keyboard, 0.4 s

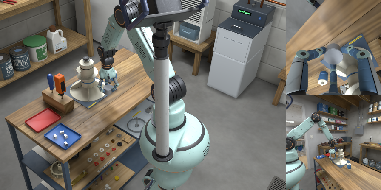R -161 1158 1489, 0 100 0, -96 0 29, 42, tips 0 -29 146, 26 15 146, -24 15 146. Base. Camera 2045, 2 63 78, 100 -3 0

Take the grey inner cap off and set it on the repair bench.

> d12 f66 s9 x15
